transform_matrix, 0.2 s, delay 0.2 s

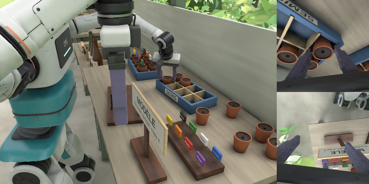R 340 -350 324, 0 0 -100, 0 100 0, 128. L 578 269 73, 15 38 -91, -93 37 0, 65. Base. Camera 353 -748 563, 6 87 -49, 100 -8 -2
right matrix: -1.000 0.000 -0.001 0.340 0.000 1.000 0.000 -0.350 0.001 0.000 -1.000 0.324; gripper: 0.128
left matrix: -0.340 -0.928 0.154 0.578 -0.847 0.373 0.380 0.269 -0.410 -0.001 -0.912 0.073; gripper: 0.065
base: 0.000 0.000 0.000

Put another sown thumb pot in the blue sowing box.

right matrix: -1.000 0.000 0.000 0.340 0.000 1.000 0.000 -0.350 0.000 0.000 -1.000 0.324
left matrix: -0.340 -0.928 0.154 0.572 -0.852 0.373 0.369 0.271 -0.399 -0.006 -0.917 0.107
